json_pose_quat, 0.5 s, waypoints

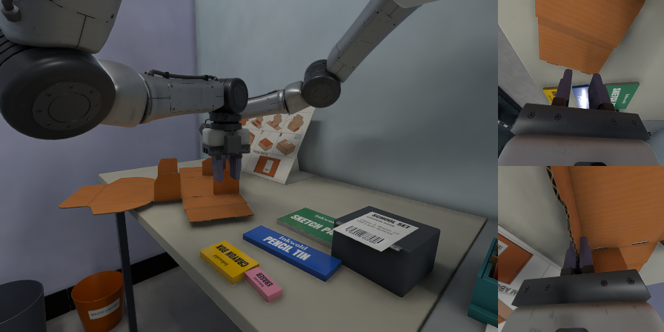R 608 -178 57, 0 0 -100, 44 90 0, 3. L 358 16 106, 0 0 -100, -31 -95 0, 30. Base. Camera -85 368 260, 70 -67 -23, -69 -72 1
{"right": {"position": [0.608, -0.178, 0.057], "rotation": [0.001, 0.228, 0.974, 0.001], "gripper": 0.003}, "left": {"position": [0.358, 0.016, 0.106], "rotation": [0.001, -0.988, 0.156, -0.002], "gripper": 0.030}, "base": [0.000, 0.000, 0.000]}

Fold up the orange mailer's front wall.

{"right": {"position": [0.564, -0.120, 0.056], "rotation": [-0.003, 0.370, 0.929, -0.001], "gripper": 0.000}, "left": {"position": [0.387, 0.113, 0.106], "rotation": [0.004, -0.947, 0.320, -0.002]}}
